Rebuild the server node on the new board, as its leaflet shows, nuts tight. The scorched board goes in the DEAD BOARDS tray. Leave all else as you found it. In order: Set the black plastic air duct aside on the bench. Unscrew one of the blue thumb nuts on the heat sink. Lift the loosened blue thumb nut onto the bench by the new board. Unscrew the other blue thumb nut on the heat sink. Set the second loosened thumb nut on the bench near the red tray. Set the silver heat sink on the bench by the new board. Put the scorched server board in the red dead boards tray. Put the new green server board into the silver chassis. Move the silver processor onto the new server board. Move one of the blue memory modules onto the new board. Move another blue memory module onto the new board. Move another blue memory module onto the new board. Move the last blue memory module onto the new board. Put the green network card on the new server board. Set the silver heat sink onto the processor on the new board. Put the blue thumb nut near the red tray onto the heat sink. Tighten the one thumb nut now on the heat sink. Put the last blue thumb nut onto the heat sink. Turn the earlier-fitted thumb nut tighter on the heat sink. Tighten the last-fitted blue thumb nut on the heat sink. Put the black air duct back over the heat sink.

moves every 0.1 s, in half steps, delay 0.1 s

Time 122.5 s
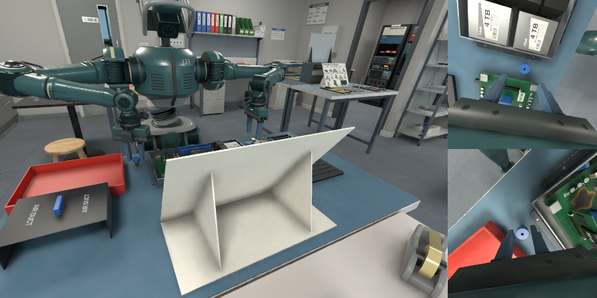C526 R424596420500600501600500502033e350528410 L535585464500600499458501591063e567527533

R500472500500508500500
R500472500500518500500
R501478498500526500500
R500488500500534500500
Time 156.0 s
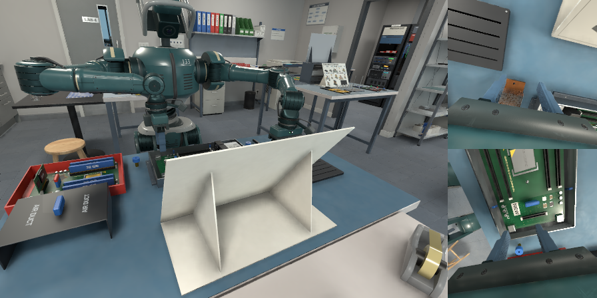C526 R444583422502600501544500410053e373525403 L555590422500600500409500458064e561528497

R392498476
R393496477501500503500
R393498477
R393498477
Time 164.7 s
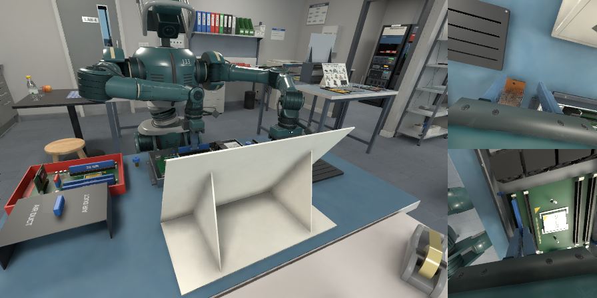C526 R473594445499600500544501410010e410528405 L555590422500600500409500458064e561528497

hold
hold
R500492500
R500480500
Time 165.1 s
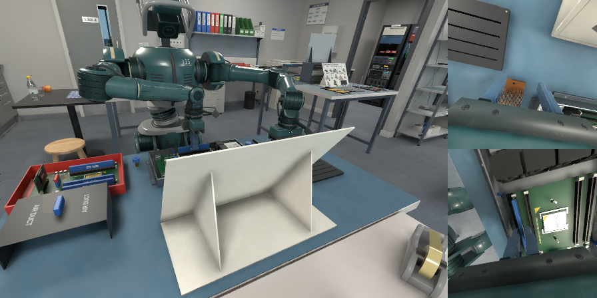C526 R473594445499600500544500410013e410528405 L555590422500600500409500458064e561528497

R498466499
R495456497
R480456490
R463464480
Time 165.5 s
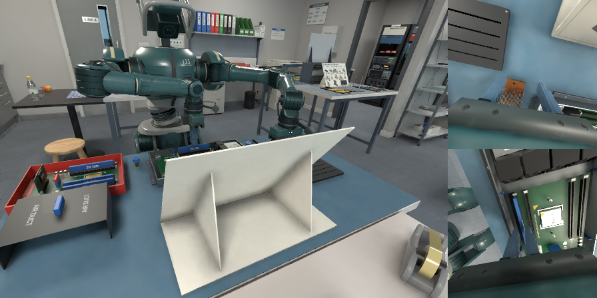C526 R472587445500600500544500410013e409524405 L555590422500600500409500458064e561528497

R442476469
R424486461
R412494457
R406498455
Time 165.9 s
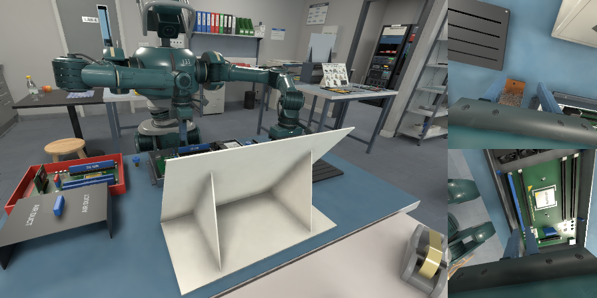C526 R461582439500600500544500410013e394521402 L555590422500600500409500458064e561528497

R406500452
R406502452
R406502452e383502525
R406502455500500500500e384500537
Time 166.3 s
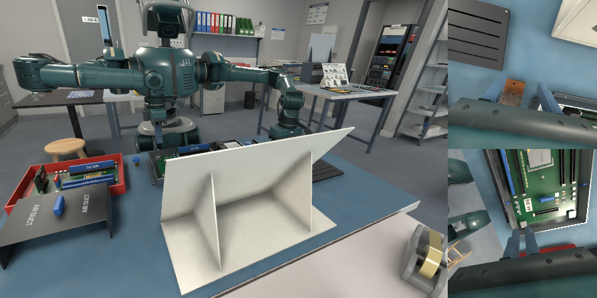C526 R440581428500600500544500410013e369522404 L555590422500600500409500458064e561528497

R406502452
R406502452
R406500452
R405502454
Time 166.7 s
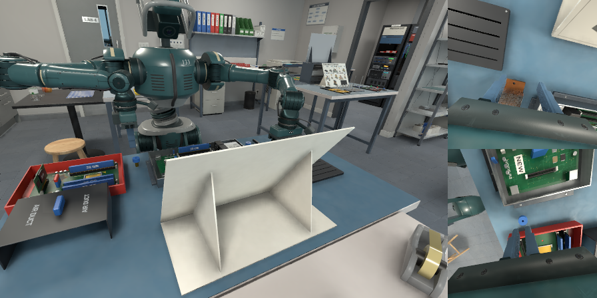C526 R420582418501600500544500410013e344524414 L555590422500600500409500458064e561529497

R408506455
R415512456
R429522463
R448530475
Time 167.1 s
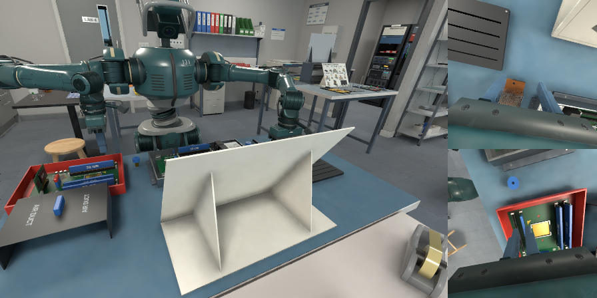C526 R403583410501600500544500410013e327527428 L555590422500600500409500458064e561529497

R471530486
R488526492
R498516499
R500506500
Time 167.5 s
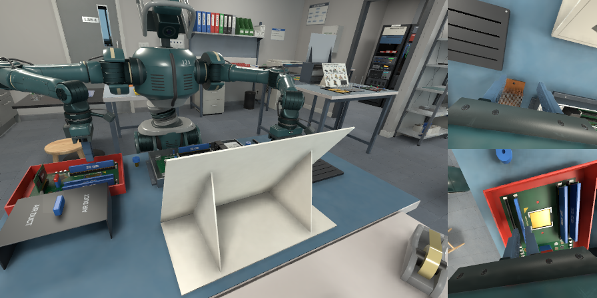C526 R393589405501600500544500410013e323529433 L555590422500600500409500458064e561529497

hold
hold
R502506501
R502512501499500502500
R500518500
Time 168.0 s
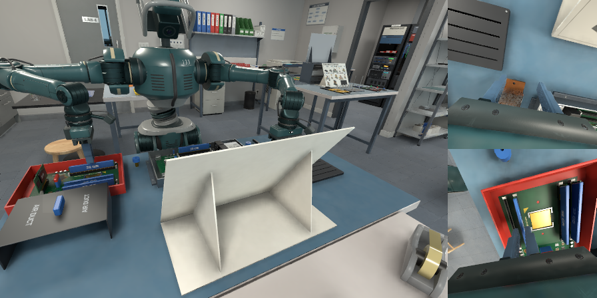C526 R393590405500600500544500410013e323529433 L555590422500600500409500458064e561529497

R500522500
R500520500
R500514500
R500508500
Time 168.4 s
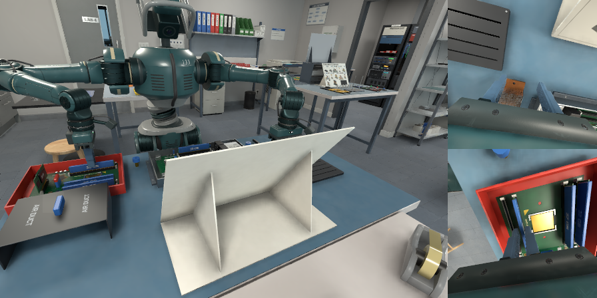C526 R393595405500600500544500410013e324530432 L555590422500600500409500458064e561529497

hold
hold
hold
R500500500500500500487
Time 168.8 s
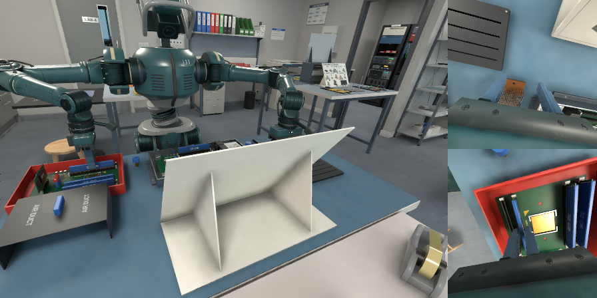C526 R394596405500600500544500410013e324530432 L555590422500600500409500458064e561529497

hold
hold
hold
R500492500
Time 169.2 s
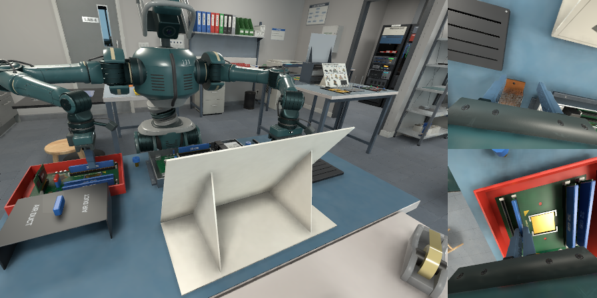C526 R394596405500600500544500410005e324530432 L555590422500600500409500458064e561529497

R500480500
R500464500
R500446500
R506442501
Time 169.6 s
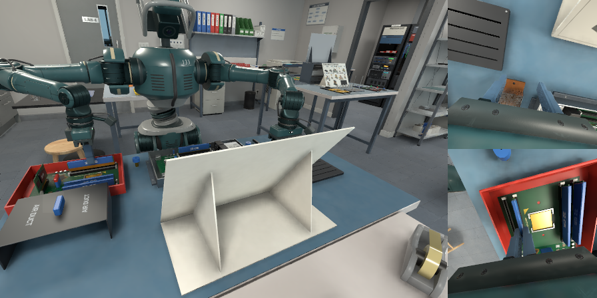C526 R393590405500600500544500410005e324529433 L555590422500600500409500458064e561529497

R513448504e509486491
R531460513e517484479
R553470524e534480461
R575480532e552486443
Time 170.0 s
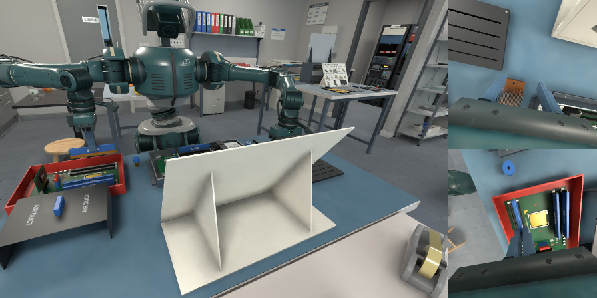C526 R398580407500600500544500410005e325526431 L555590422500600500409500458064e561528497

R589488537e567484435
R598496541e582484431
R600498542501500498500e596484435
R602500543e600484442
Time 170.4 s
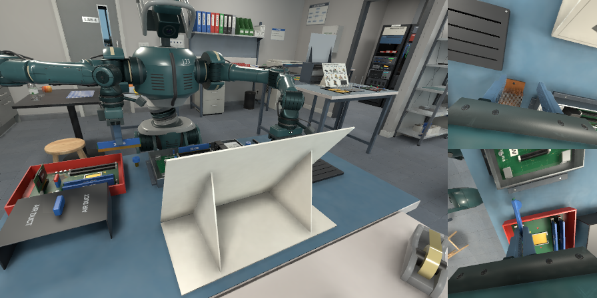C526 R417577415499600500544500410005e340523417 L555590422500600500409500458064e561528497

R602500543
R599500544
R599500544
R602500543
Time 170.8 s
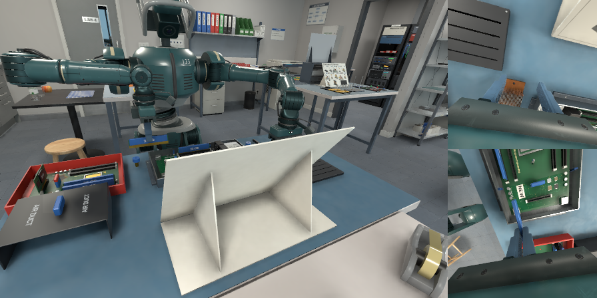C526 R439577424499600500544501410005e363520405 L555590422500600500409500458064e561528497

R600500542501500498500
R597502543e612494499
R597506543e610496507
R591512537e599502512
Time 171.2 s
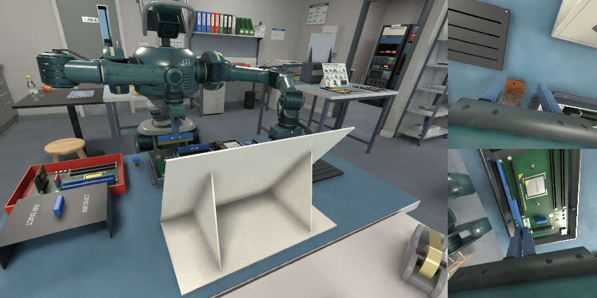C526 R461578434499600501544501410005e389519402 L555590422500600500409500458064e561528497

R574522531e580512514
R550532520e554514513
R526542510e530518508
R512542503e513522502
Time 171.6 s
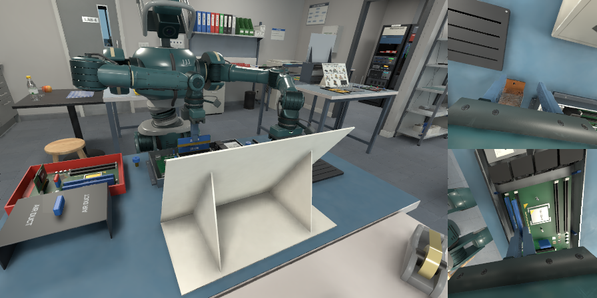C526 R475584440499600501544501410005e407521405 L555590422500600500409500458064e561529497

R502536501
R500524500
hold
hold
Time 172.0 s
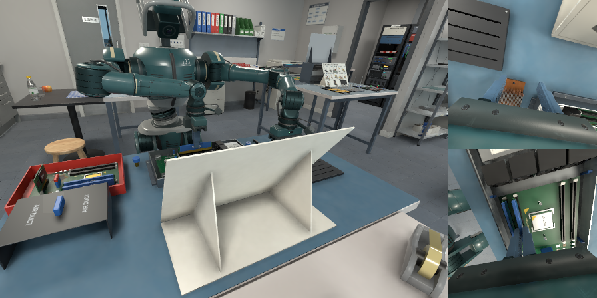C526 R475590440500600501544501410005e409525405 L555590422500600500409500458064e561528497

hold
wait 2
R501504498
R501510498
R500512500499500502500
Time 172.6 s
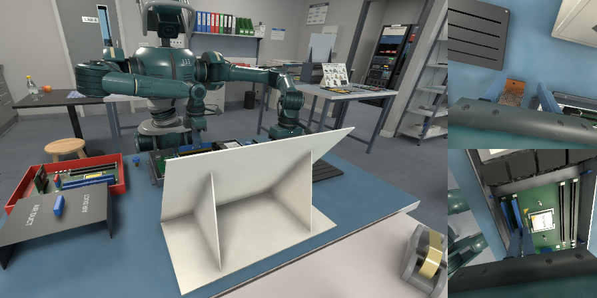C526 R476591440500600501544501410005e409525405 L555590422500600500409500458064e561528497

R500508500
R500508500
R500508500
R500508500
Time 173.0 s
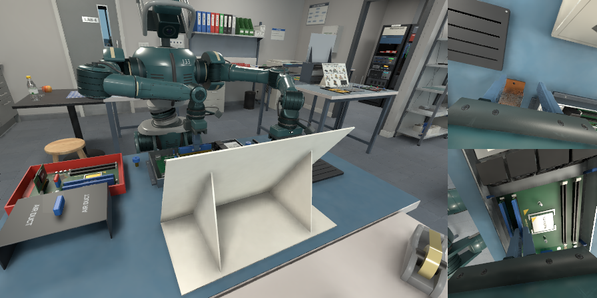C526 R476593440499600500544501410005e410526405 L555590422500600500409500458064e561528497

R500510500
R500510500
R500508500
hold
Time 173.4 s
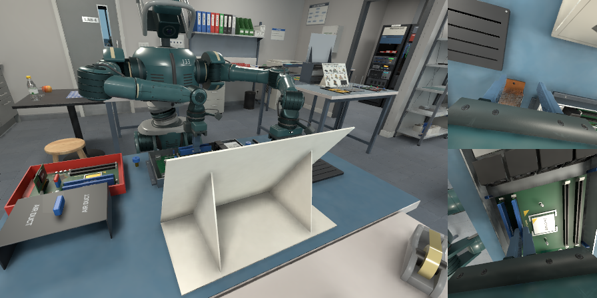C526 R476594440499600500544501410005e410527405 L555590422500600500409500458064e561528497

hold
R500500500
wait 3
R500500500500500500510
R500500500500500500508
hold
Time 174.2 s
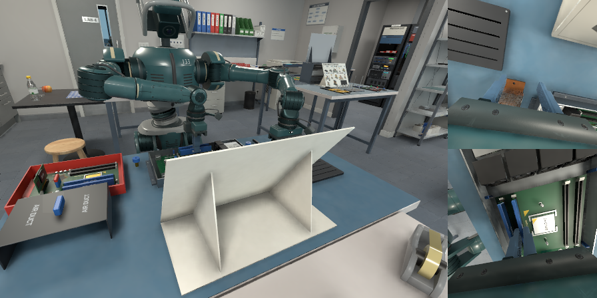C526 R476594440499600500544501410011e410527405 L555590422500600500409500458064e561528497

hold
hold
R500492500
R500482500
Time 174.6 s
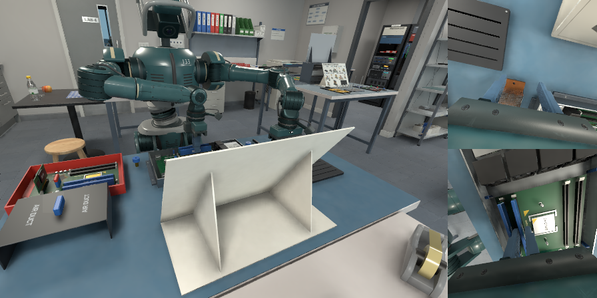C526 R476594440499600500544501410013e410527405 L555590422500600500409500458064e561528497

R498466499
R496454498
R484454488
R468464475
